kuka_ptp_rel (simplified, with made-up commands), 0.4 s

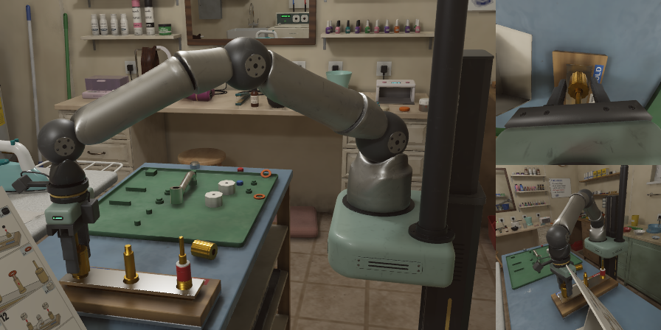R joints -38 55 2 58 -2 67 30, 567 429 80, 0 0 -100, 18 -98 0, 46. Torso joints 525. Base. Camera 48 1176 538, 24 -92 -32, -97 -24 -3

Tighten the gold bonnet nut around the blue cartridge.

PTP_REL {A1 4.08, A2 0.58, A3 8.95, A4 -0.32, A5 -8.30, A6 0.87, A7 -41.86}
